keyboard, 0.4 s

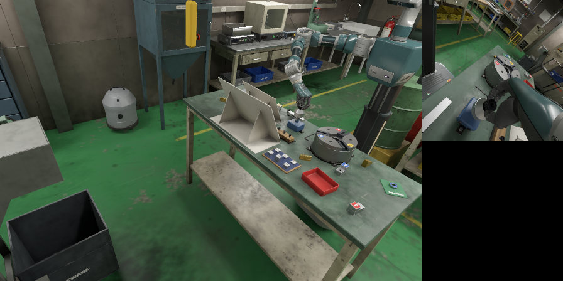R 563 646 1307, 1 100 1, 65 0 -76, 21, tips 15 29 124, 24 65 126, 7 65 125, -10 40 64, -21 39 58. Base. Camera 1618, 3 58 82, 100 -6 0

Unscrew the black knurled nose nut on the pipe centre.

> d1 q51 l1 x15 thumb 0 3 -1 index -1 -2 -1 middle 0 -3 -1 ring 0 0 -4 little 1 1 -3
